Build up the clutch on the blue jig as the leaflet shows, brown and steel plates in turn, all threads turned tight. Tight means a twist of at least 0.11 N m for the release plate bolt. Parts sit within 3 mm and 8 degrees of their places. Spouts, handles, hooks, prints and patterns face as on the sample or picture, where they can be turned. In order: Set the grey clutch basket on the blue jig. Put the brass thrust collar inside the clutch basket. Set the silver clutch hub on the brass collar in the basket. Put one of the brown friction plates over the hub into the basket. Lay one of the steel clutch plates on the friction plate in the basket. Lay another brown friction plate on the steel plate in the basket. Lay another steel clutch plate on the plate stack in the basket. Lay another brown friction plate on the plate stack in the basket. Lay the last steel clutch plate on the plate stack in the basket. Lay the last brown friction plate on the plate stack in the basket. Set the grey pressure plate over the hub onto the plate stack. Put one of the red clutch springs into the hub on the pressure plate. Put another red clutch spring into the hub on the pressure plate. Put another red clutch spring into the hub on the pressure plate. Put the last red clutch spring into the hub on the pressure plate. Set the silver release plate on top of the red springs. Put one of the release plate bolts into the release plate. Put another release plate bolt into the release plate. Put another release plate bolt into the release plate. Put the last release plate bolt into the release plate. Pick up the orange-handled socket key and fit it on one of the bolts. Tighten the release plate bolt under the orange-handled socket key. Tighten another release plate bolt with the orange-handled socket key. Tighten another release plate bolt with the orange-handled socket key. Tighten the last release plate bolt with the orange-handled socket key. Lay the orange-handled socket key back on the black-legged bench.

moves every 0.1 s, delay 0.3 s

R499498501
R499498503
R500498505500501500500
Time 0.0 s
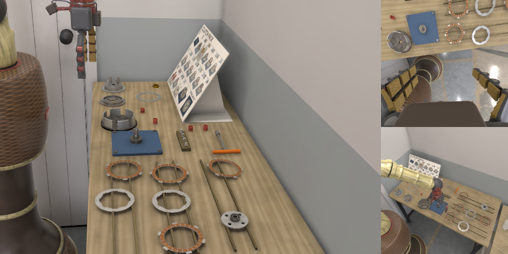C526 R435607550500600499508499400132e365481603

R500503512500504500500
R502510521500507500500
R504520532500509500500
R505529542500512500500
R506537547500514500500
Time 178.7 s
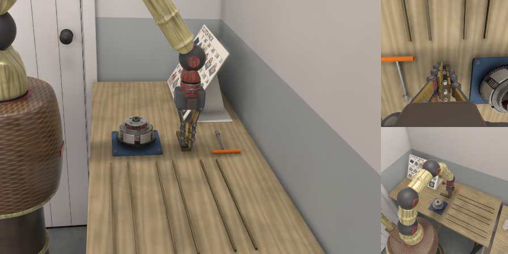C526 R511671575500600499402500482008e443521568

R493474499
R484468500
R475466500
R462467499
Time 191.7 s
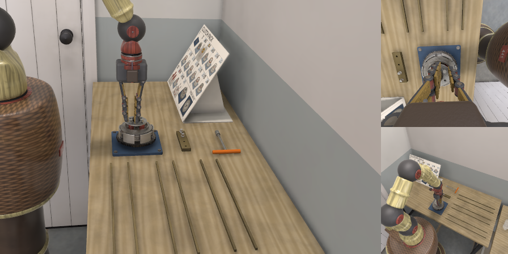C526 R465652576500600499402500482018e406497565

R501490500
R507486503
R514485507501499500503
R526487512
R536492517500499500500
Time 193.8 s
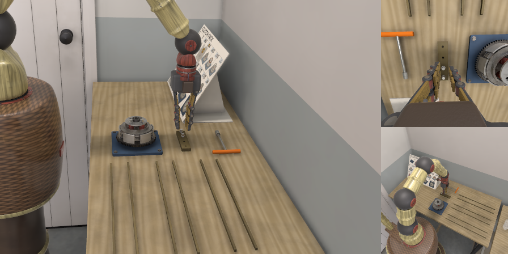C526 R507663591500600500402500480021e438516575

R500512500
R499511500
R499507499
R499504499
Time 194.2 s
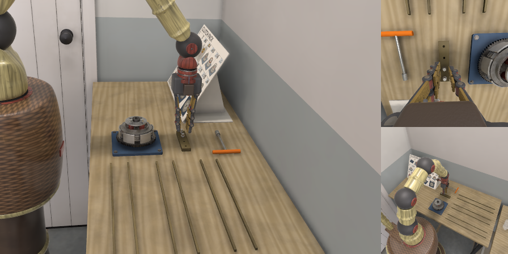C526 R508667591500600500402500481021e440519576

hold
R499499499
R499498499500500500479
hold
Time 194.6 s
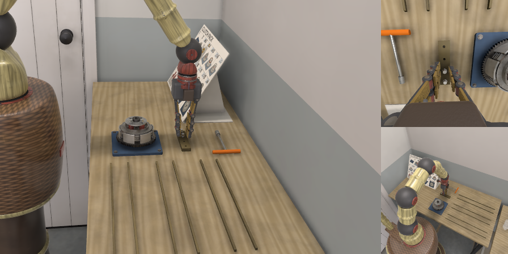C526 R508671591500600500402500481021e441521576

hold
hold
hold
hold
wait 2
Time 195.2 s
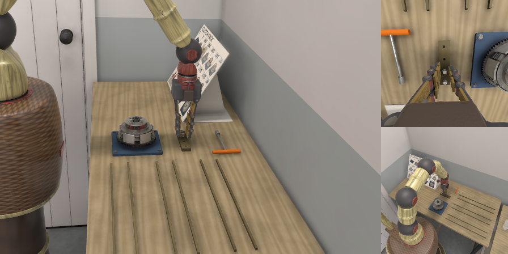C526 R508671591500600500402500481016e441521576

hold
hold
hold
hold
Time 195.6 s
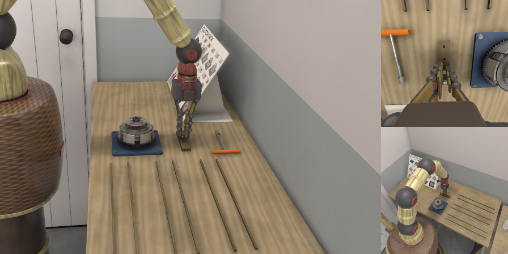C526 R508671591500600500402500481008e441521576

R499493499
R497487499
R492475498
R483466496e479479494
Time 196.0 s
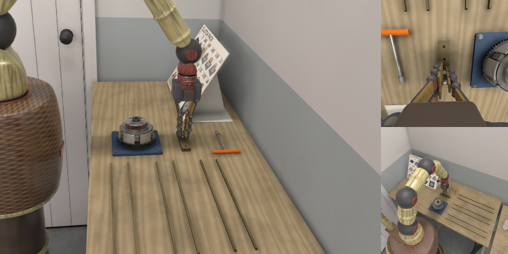C526 R508671591500600500402500481008e441521576

R473455493e467470492
R462451491e460467490
R456453490500501501500
R450463489
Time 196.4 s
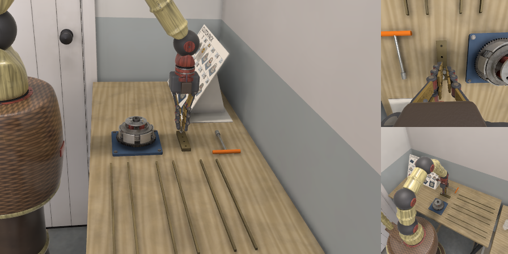C526 R503660591501600500402501481008e431511574

R451478489
R456492490
R467507493499500501500
R479515495
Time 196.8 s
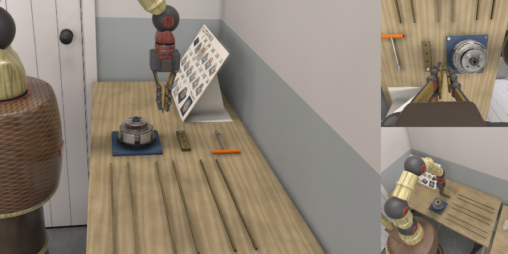C526 R485643588501600500402501482008e411497569

R489515497
R496511498
R498505499
hold
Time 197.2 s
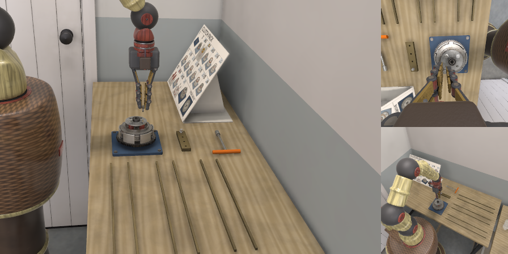C526 R473646586500600499402500482008e408497569

hold
hold
R500500499
R500501499
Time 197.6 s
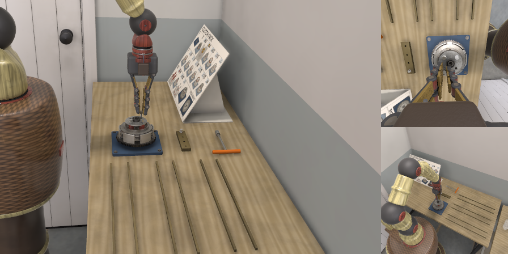C526 R472649586500600499402500482008e408498569

R499503499
R499504499
R499503498
R499502498
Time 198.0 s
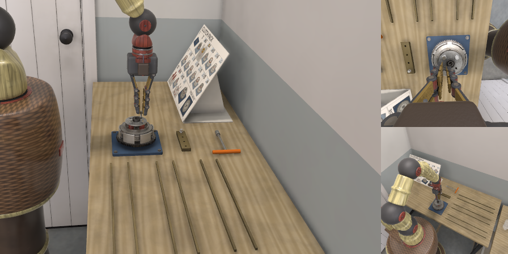C526 R472649586500600499402500482008e409498569

hold
hold
hold
R499498499500501500510
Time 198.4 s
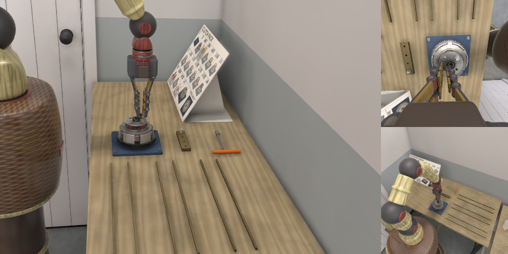C526 R472651585500600499402500482008e410499569

hold
R499498499500500500500
hold
hold
hold
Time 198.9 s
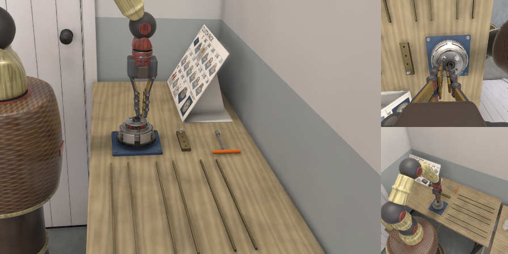C526 R472651585500600499402500483010e410499570

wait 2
R500494499
R501490500
R508486503
R516487507500500500503
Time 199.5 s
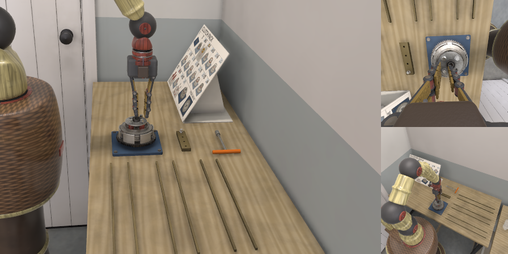C526 R472651585500600499402500482018e410499569

R528495512
R537506516501499500500
R544519518
R545528519
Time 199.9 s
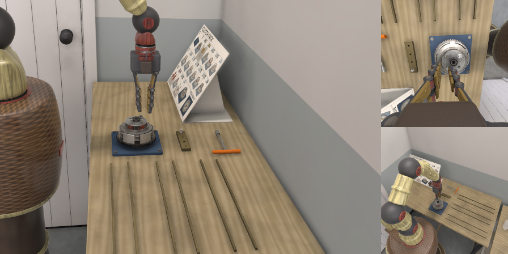C526 R477646587500600499402500482018e412499571

R541530517
R535526515
R524517510501499499500
R514510506
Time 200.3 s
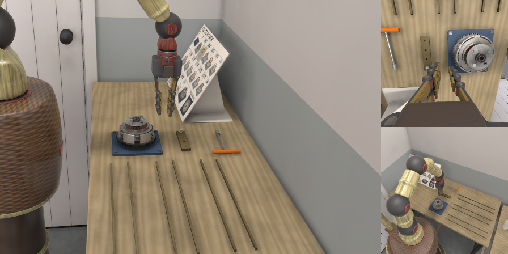C526 R496656595499600499402499481021e430510576

R506503502
hold
hold
hold
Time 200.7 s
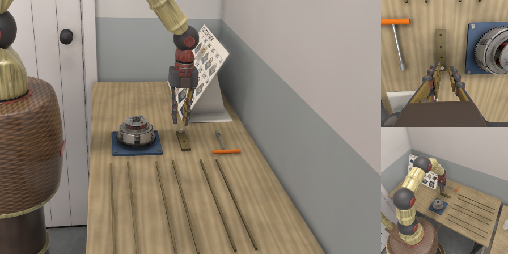C526 R505663599499600500402499480021e437517579

hold
R500501500
R501503500
R501507501
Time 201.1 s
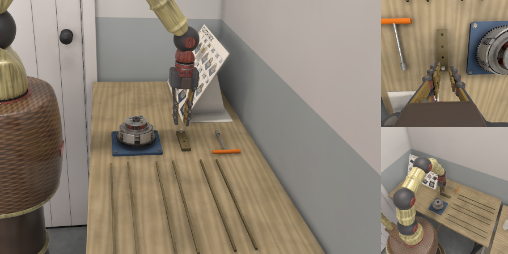C526 R505663599500600500402500480021e437517579

R501510501
R500513500
R500511500
R499508499
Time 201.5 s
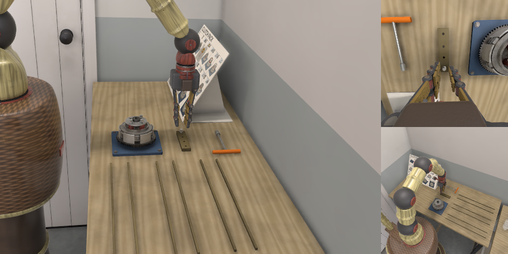C526 R506666599500600500402500480021e438519579

R499504499
R499501499
hold
R499498499500500500479
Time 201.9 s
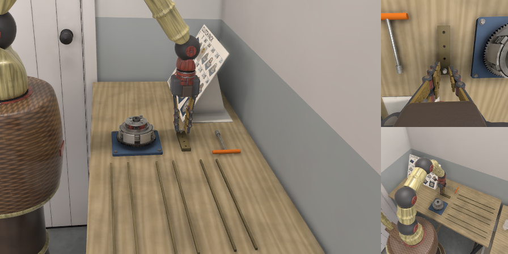C526 R506671600499600500402500480021e440522580

hold
hold
hold
hold
hold
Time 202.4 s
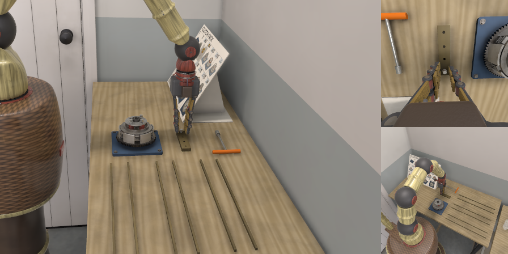C526 R506671600500600500402500480018e440522580

hold
hold
hold
hold
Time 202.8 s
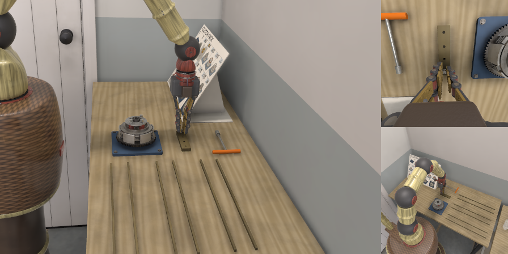C526 R506671600500600500402500480008e440522580

hold
hold
R499493499
R499487499
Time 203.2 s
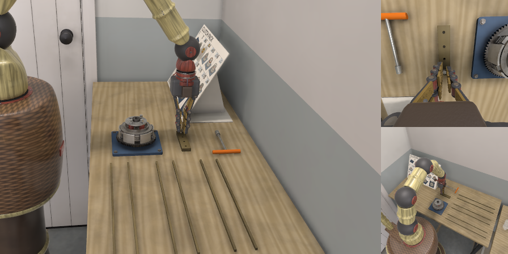C526 R506671600500600500402500480008e440522580

R496477498
R490470497
R479464494
R468462491
R456464487
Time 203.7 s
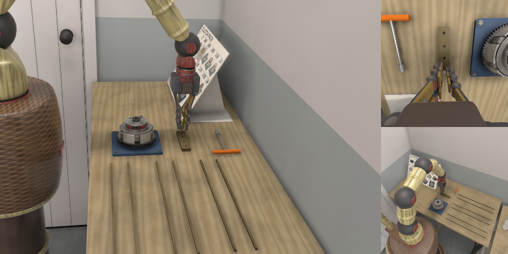C526 R505665599500600500402500480008e436516579

R447467484
R443471480499501501500
R444475478
R451485477e463484485
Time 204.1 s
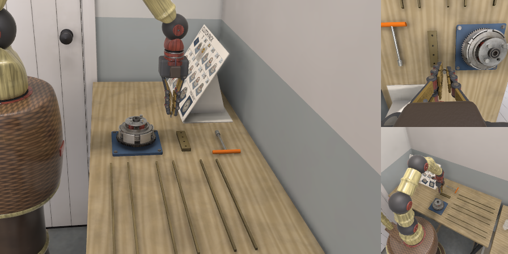C526 R491650596501600500402501480008e419502574

R461497477e474492488
R474509481e490500493
R485515487500501501500e502504498
R492515493e508506502
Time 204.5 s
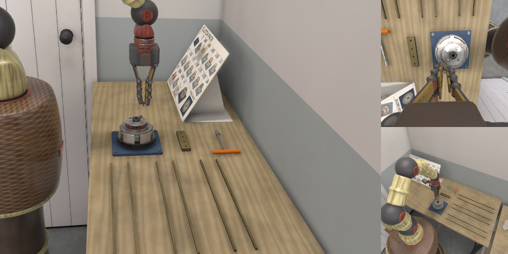C526 R469642588501600500402501481008e401494568

R497510497e508505503
R498504498e505504502
Re503502501
hold
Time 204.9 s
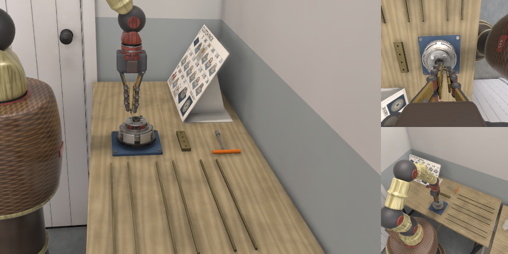C526 R464648584500600500402500482008e403496568

hold
R500500500
R500502500
R500503499
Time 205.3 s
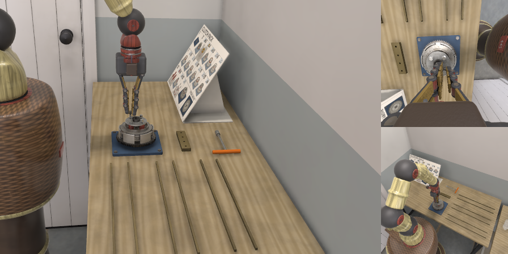C526 R464649584500600500402500482008e403496568

R499504499
R499503499
R499502499
R499500499
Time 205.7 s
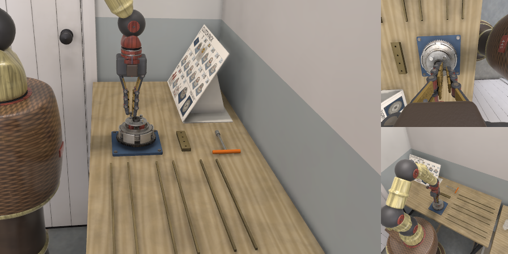C526 R464650584500600500402500482008e404497568

hold
R499499499
hold
R499499499500500500510
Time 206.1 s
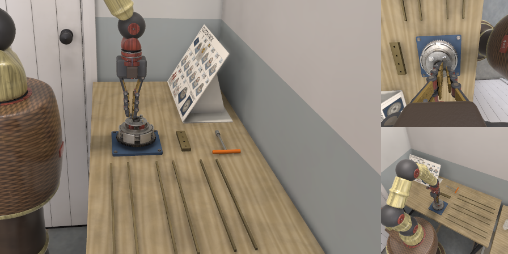C526 R464652584500600500402500482008e405497568

hold
hold
hold
hold
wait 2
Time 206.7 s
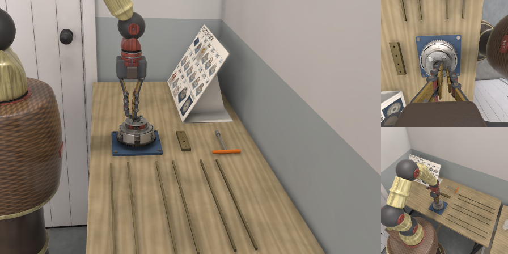C526 R464652584500600500402500482011e405497568

hold
R500494499
R501488499500498500500
R505484498500493500500
R510483497500487500540
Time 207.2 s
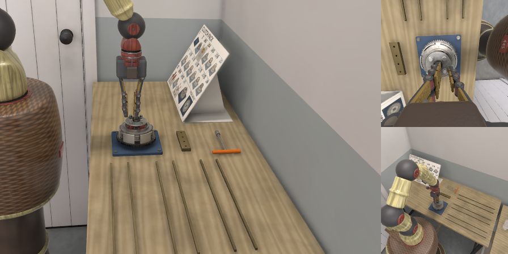C526 R464651584500600500402500482018e405497568

R519486497500479500540
R525490497500471500540
R530495496500465500540
R532498495500463500540
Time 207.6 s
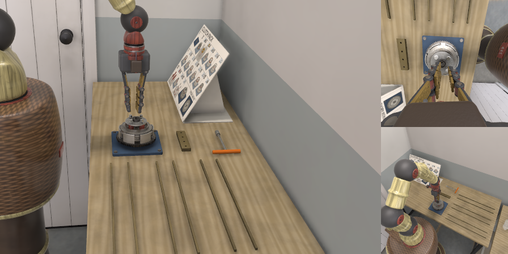C526 R468645583500600500406500465018e404495567

R533501495500461500540
R533504495501461500540
R533507495501461500540
R533509495500461499540
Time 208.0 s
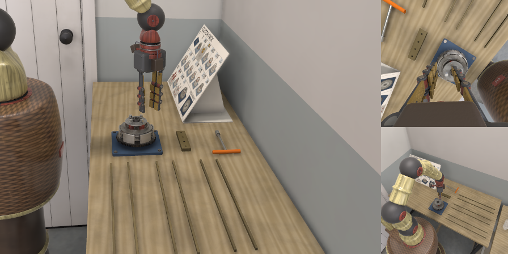C526 R482645582499600499436499423046e412498568

R533510495500461499540
R532511496501461499533
R532511496501461499500
R533511495500461499500
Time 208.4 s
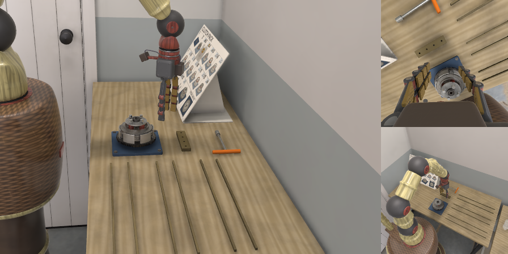C526 R496649579499600499487499401082e424504568

R533511495500461499500
R533512495501461499500
R533511496501462499500
R533511495500462499500
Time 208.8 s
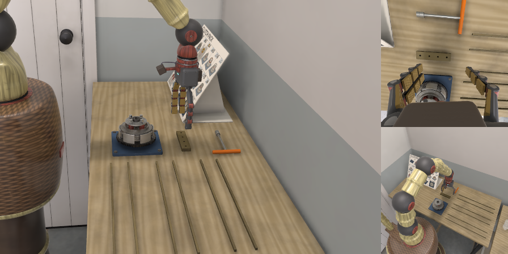C526 R510654577499600499542500409106e435512568

R533511495500461499500
R533511495501461499500
R533511496501461499500
R532511496501462498500
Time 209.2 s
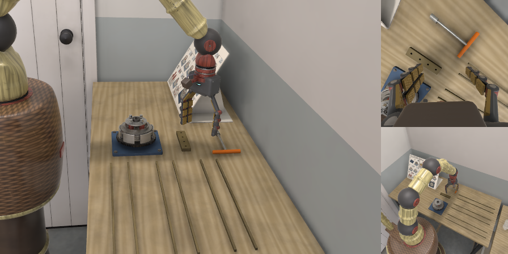C526 R524660575499600500584501445106e446521567

R529510496500466499500
R525508496500471499500
R518505497500479499500
R510502498501486499500
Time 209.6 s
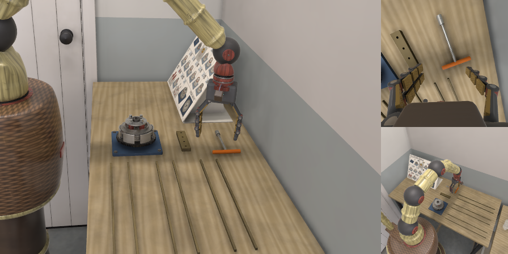C526 R538665574499600500600501496106e455530566

R504500498500493499500
R501498499500498499500
hold
hold
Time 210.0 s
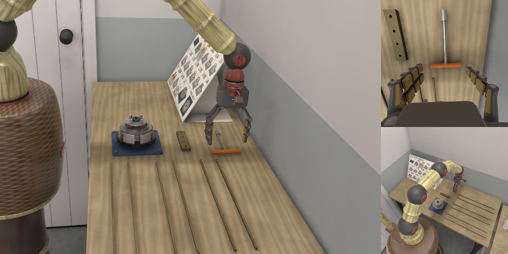C526 R543667573499600500598501519106e459535566

hold
hold
R499502499
R499506499
R500511500500501500500
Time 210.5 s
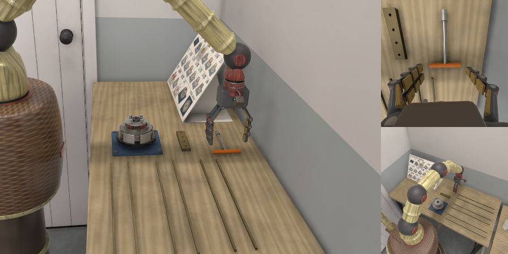C526 R543667573500600500598500519106e459535566

R500514500
R500515500
R499514499
R499509499
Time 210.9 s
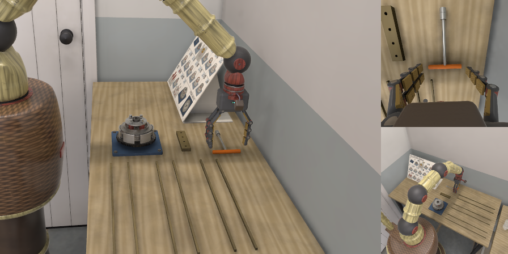C526 R544672573499600500598501518106e460538566

R499506499
R499502499
hold
hold
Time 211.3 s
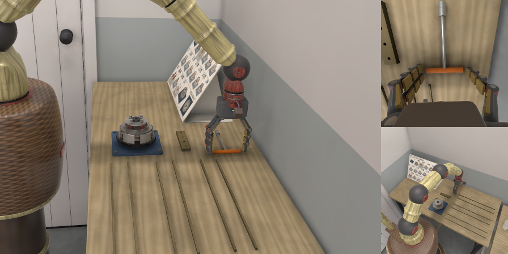C526 R544677573499600500598501518106e462541567

R499498499500500500478
hold
hold
hold
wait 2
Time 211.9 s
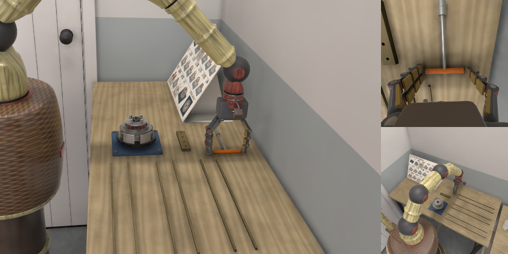C526 R544677573499600500598501518105e462541567

hold
hold
hold
hold
